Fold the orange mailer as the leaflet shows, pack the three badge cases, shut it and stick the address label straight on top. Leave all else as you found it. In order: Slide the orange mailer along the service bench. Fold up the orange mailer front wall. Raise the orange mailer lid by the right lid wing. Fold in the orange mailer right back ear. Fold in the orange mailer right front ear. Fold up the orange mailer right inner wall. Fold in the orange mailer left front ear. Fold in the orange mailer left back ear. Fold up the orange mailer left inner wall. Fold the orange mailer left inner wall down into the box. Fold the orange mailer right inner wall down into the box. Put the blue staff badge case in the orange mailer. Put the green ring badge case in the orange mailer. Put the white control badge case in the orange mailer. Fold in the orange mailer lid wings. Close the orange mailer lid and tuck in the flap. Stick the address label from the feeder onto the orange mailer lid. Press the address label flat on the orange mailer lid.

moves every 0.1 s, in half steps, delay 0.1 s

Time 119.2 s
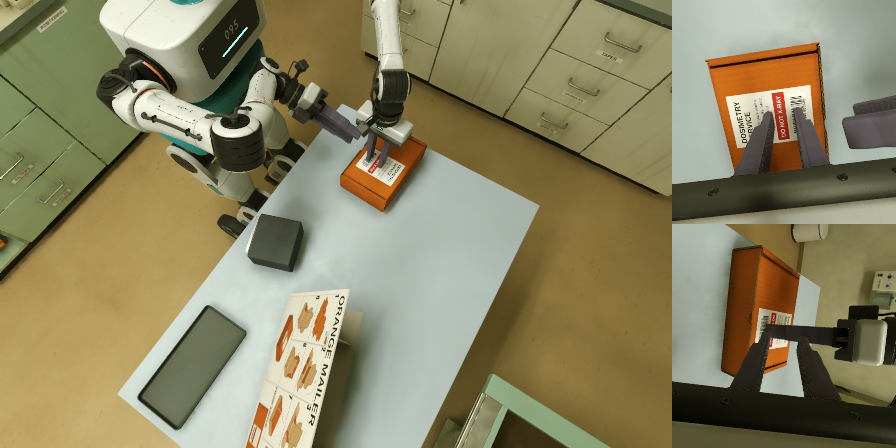C569 R512705389580552469543415469036e457638342 L526722380495600492418500557027e521645460

L500512500
L500482500
L509450513500502504523
L534432540494500506500
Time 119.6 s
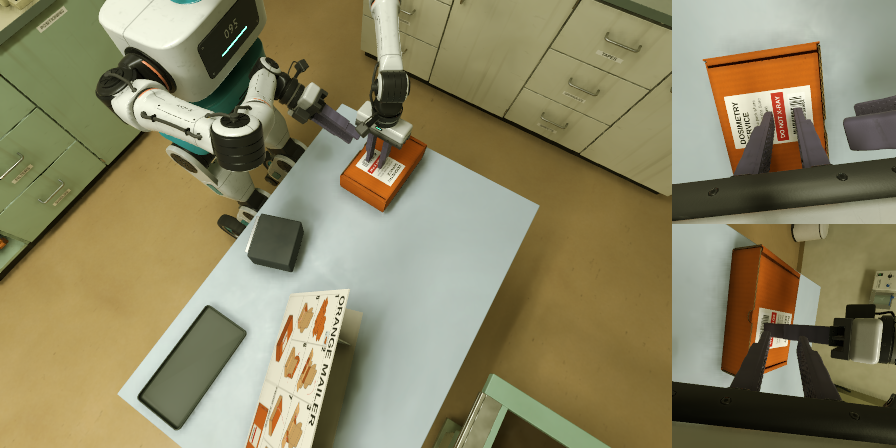C569 R512706389580552469544415469036e457638341 L526721380495600492418500557027e521645460

L555438570491500506500
L564444579488500507500
L562446577490500508500
L560446576490500508500
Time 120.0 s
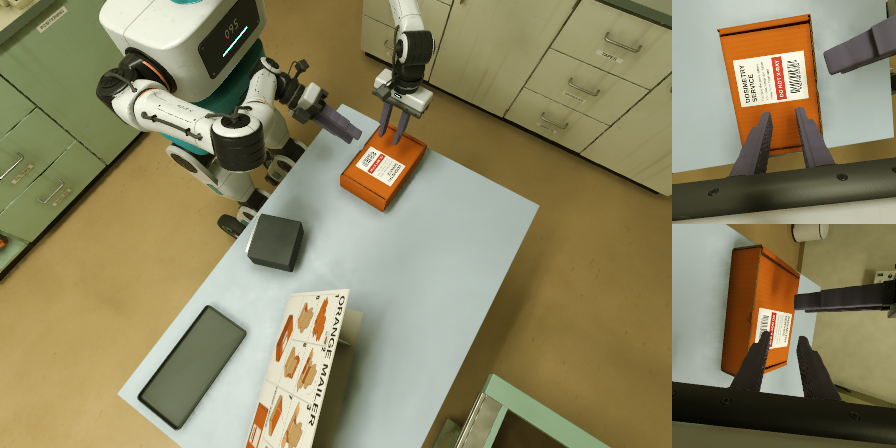C569 R512705389580552469544415469036e457638341 L536708393491599486418501557044e525641476

L551456566493500507500
L530476535
hold
hold
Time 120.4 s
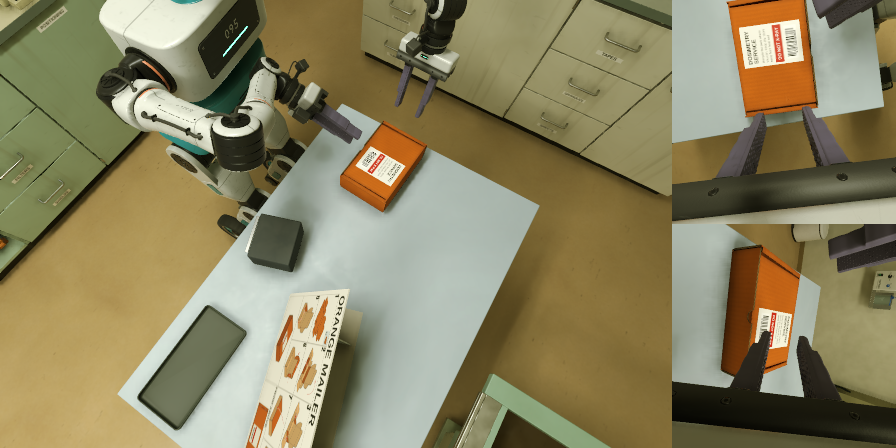C569 R512705389580552469544415469036e457638341 L546698406486597480418500557050e525640488

hold
hold
L500500500
hold
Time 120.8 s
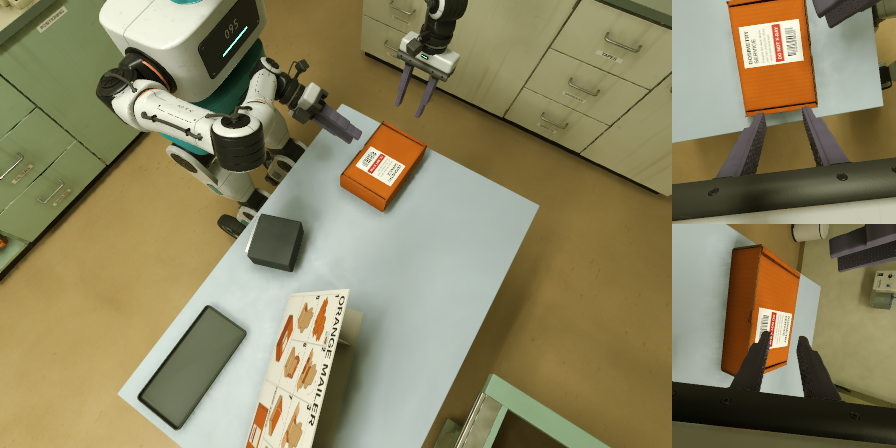C569 R512705389580552469543415469036e457638341 L546698406486597481418500558050e525640487

hold
hold
hold
hold
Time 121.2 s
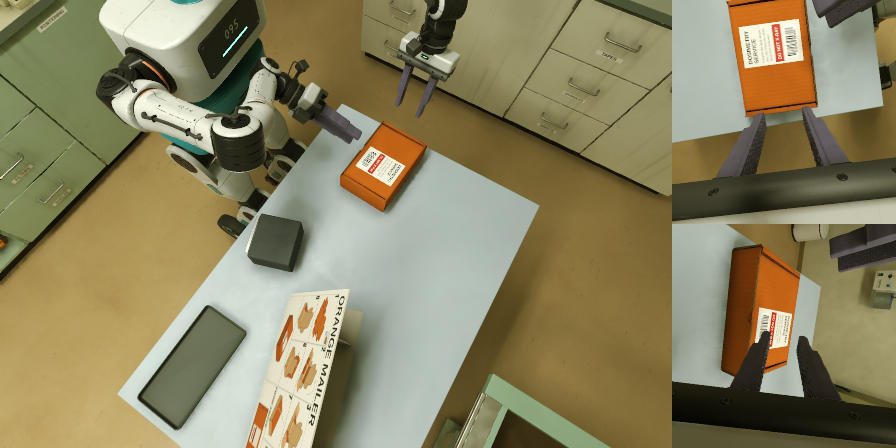C569 R512705389580552469543415469036e457638341 L546698406486597481418500557050e525640487

hold
